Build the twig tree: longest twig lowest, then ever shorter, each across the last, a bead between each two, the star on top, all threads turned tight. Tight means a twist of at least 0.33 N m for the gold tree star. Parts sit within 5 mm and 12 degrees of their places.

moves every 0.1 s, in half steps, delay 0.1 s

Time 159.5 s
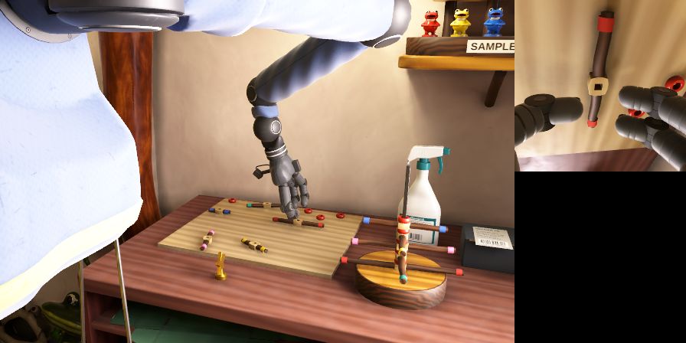C515 R530616570534594509530480593031t500473659i515526660m485526660e556485484

hold
R499500498
hold
hold
R497504499
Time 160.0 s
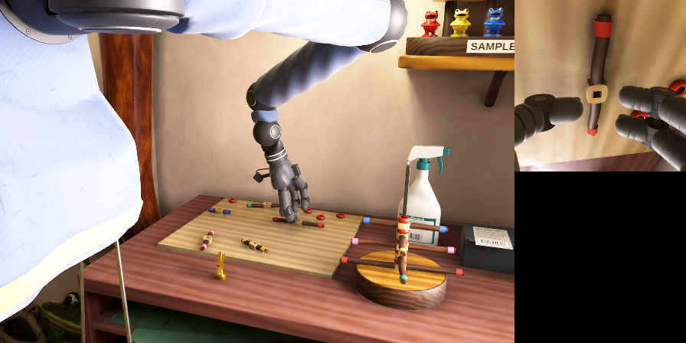C515 R530618570535593509532480593031t500473659i515526660m485526660e555487485

R496510497
R496516497
R497516499
R497514499
R497510499
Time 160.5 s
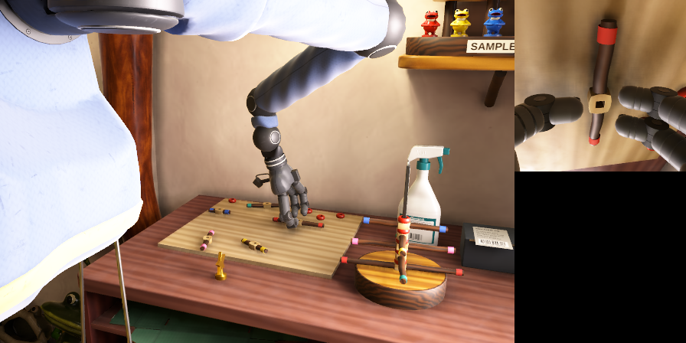C515 R530622570534593509532480593031t500473659i515526660m485526660e554490485

hold
hold
hold
Rt500507500i500495500m500495500
hold
Rt500506500i500495500m500495500
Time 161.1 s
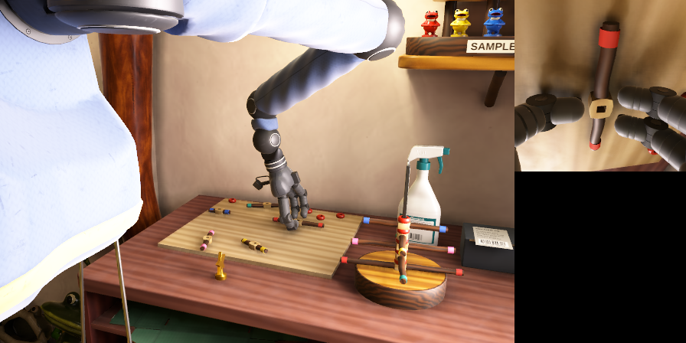C515 R530623570534593509532479593026t500476659i515524660m485524660e554491485

Rt500503500i500495500m500495500
Ri500495500m500495500
Rt500502500i500495500m500495500
Rt500498500i500500499m500495500
Rt500500499i500499499m500499499
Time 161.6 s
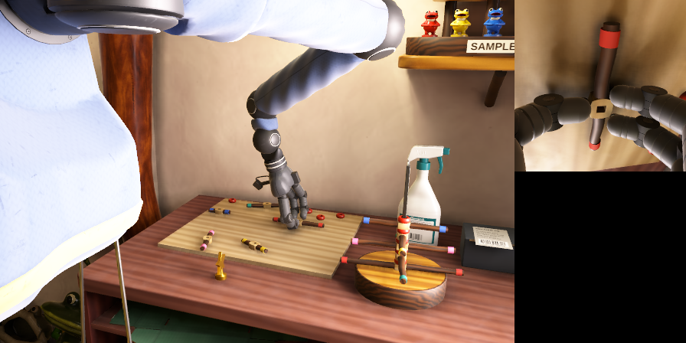C515 R530623570534593509532479593016t500480659i515518660m485518660e554491485

Rt500502498i500498499m500499498
hold
R499492498
R499484498t500502500m500498500
R498470496500498500500
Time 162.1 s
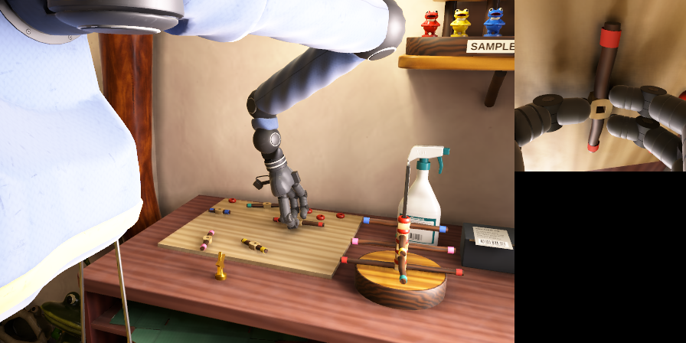C515 R530622570535593509532479593016t500480658i515517660m485518660e554491485

R499458494500496500500e513472491
R505442488500490500500i500498499e520462485
R508428480500482500500t500502499m500497499e531454473
R510420472500476500500i500497499e545448461
R516416465500470500500e553446446
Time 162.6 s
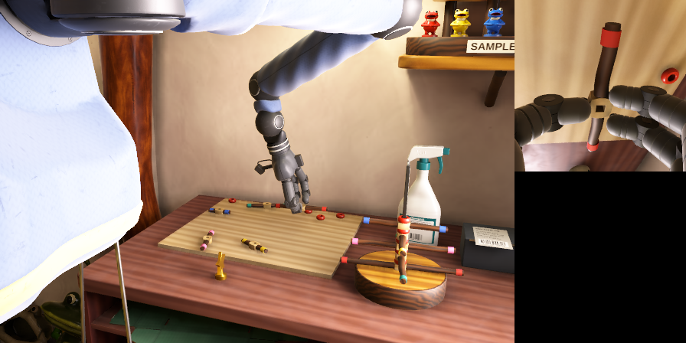C515 R531608567533593513522479595015t500480658i515517660m485517661e560481480

R520416460498464501500e558444434
R520426456498462501500t500503499m500497498e556450430
R522430455500464500500
R523434452500464500500
R524438451498464501500
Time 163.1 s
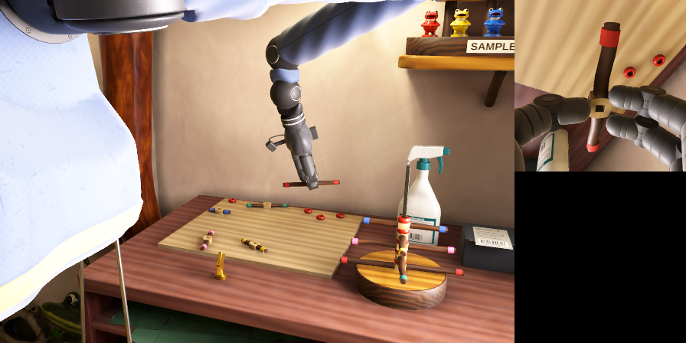C515 R537587556527593524488479597015t500480659i515517660m485517660e575465462

R524440451498464501500
R526444446497464499500e548472406
R527448443500464500500e545476400
R527450443500464500500
R529452442498464501500
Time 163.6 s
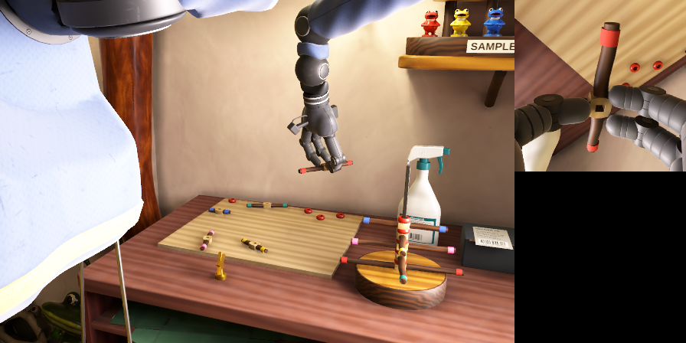C515 R545572541518593532455479587015t500480659i515517660m485517660e589457436

R530454440498464501500
R531456439498462501500
R532456436498462501500e528500384
R531458434498464501500e522498385
R534460435500464500500e517506388
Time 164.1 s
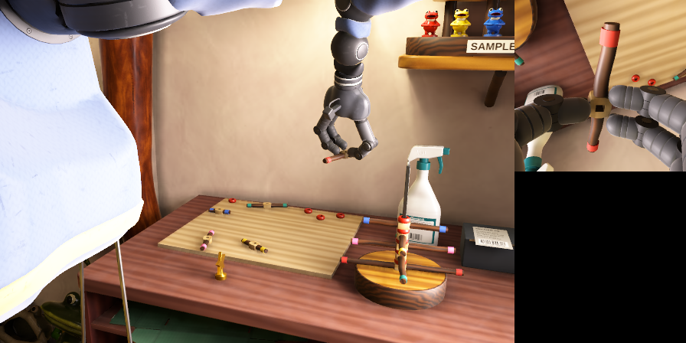C515 R554560524506593535427480566015t500480659i515517660m485517660e599455405

R535460433500464500500e514516387
R538462426498464501500e509518390
R540464421498464501500e503518388
R541470418498468501500e499522393
R541478418498474501500e495526399
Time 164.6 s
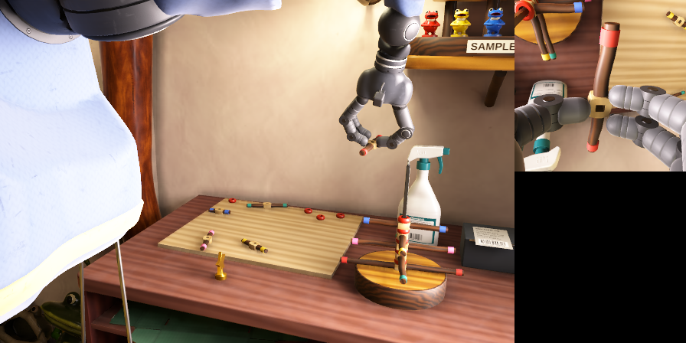C515 R565551504493593536409479537015t500480659i515517660m485517660e602457374

R537486427499480498500
R530492440499488498500
R522496455
R513500469t500502499
R507500483497500499500m500498499
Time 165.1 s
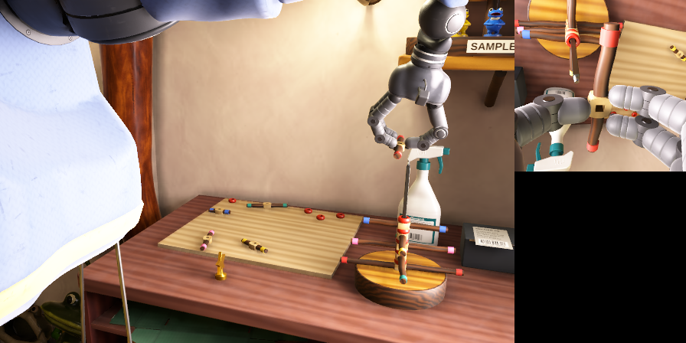C515 R574549487489593535405480525015t500480659i515517660m485517660e600464352

hold
hold
hold
R503498496496498497500
R508500494494496496500
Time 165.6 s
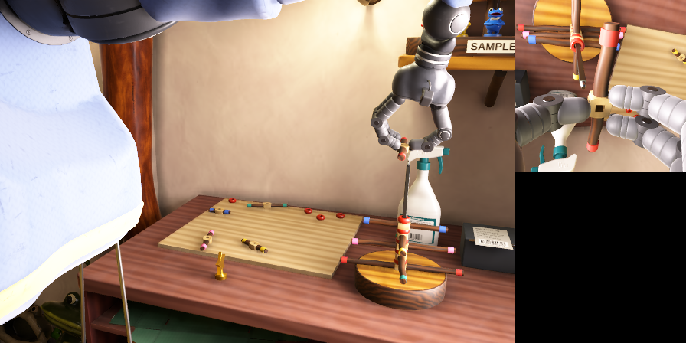C515 R575549486489594533405480525015t500480659i515517660m485517660e600465350

R510510493493496495500
R510520493493496495500
R504520495495498496500
R499516498
R497512499
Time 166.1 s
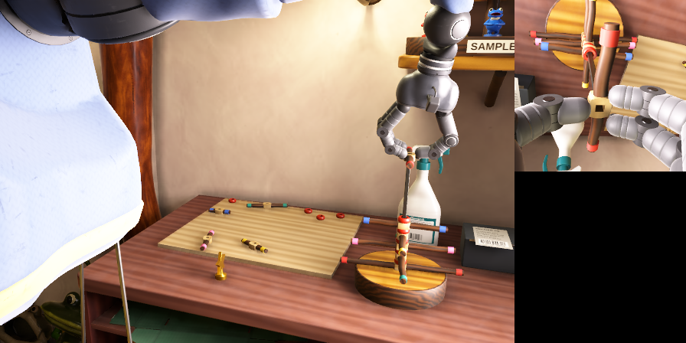C515 R578554484492596528404485523015t500480659i515517660m485517660e600464354

R497512499
R497510499
R497506499
R497502499
hold
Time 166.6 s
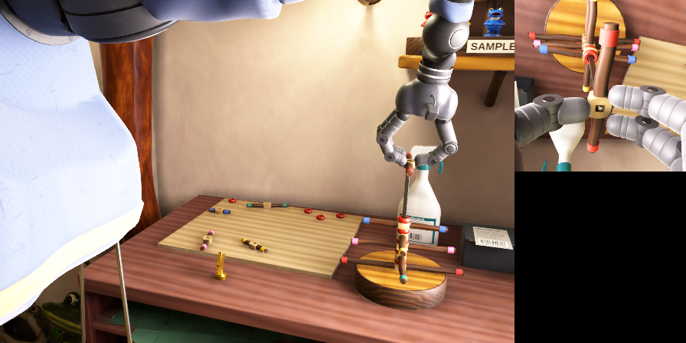C515 R578557484492596528404485523015t500480659i515517660m485517660e600465354

hold
hold
R496506497
R496516497
R496532497e501506497
